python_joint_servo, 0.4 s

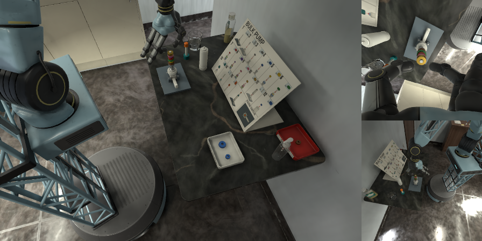R joints -39 27 -27 123 22 34 172, 569 150 943, 0 1 -100, -100 -6 0, 33, tips 0 -30 158, 30 125 157, 0 27 160, -30 123 159. Torso joints 512. Camera 202 -561 1551, 27 48 -83, 84 -54 -4
arm.servo_j([-0.674, 0.472, -0.465, 2.152, 0.392, 0.593, 3.004])
arm.gripper.move(0.033)
arm.move_thumb(0.000, -0.030, 0.158)
arm.move_index(0.030, 0.125, 0.157)
arm.move_middle(0.000, 0.027, 0.160)
arm.move_ring(-0.030, 0.123, 0.159)
torso.move(0.512)

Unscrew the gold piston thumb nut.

arm.servo_j([-0.725, 0.547, -0.527, 2.160, 0.537, 0.558, 2.876])
arm.gripper.move(0.034)
arm.move_ring(-0.030, 0.125, 0.157)
